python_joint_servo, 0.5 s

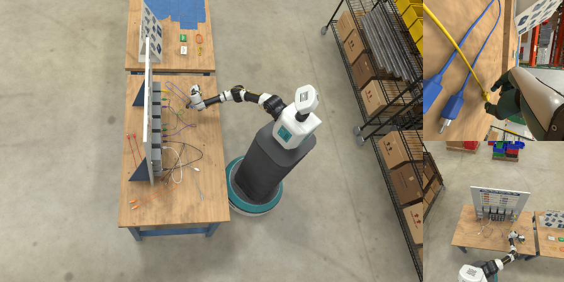R joints -7 55 59 11 -88 61, 123 -750 28, -69 1 -72, 0 -100 0, 16, tips 15 25 124, 15 69 126, 6 44 74, -10 40 66, -22 39 60. Torso joints 359. Base. Camera 1114 273 1968, -37 -29 -88, -77 62 12
arm.servo_j([-0.116, 0.955, 1.033, 0.185, -1.529, 1.060])
arm.gripper.move(0.016)
arm.move_thumb(0.015, 0.025, 0.124)
arm.move_index(0.015, 0.069, 0.126)
arm.move_middle(0.006, 0.044, 0.074)
arm.move_ring(-0.010, 0.040, 0.066)
arm.move_little(-0.022, 0.039, 0.060)
torso.move(0.359)
base.move(0.000, 0.000, 0.000)

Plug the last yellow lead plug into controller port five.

arm.servo_j([-0.079, 0.921, 0.976, 0.139, -1.494, 1.049])
arm.gripper.move(0.014)
arm.move_thumb(0.015, 0.027, 0.124)
arm.move_index(0.015, 0.065, 0.126)
arm.move_middle(0.006, 0.043, 0.074)
arm.move_little(-0.021, 0.039, 0.060)
